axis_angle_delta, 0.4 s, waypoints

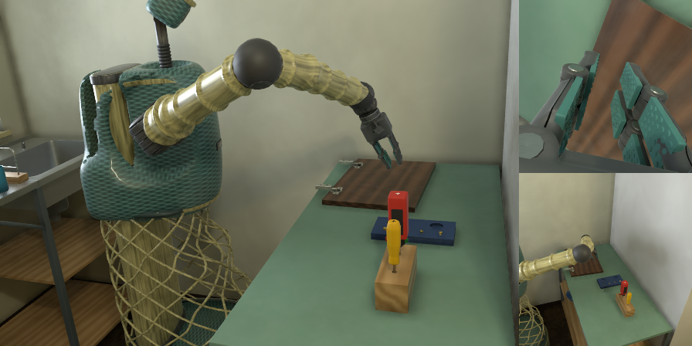R 780 -75 153, 41 10 -91, -91 13 -40, 25. Base. Camera 719 -1739 702, -21 92 -32, 98 18 -9

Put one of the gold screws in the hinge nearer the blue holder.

position: 5.0 -10.3 -1.0; rotation: -0.53 0.01 0.85 31.6
base: 0.0 0.0 0.0
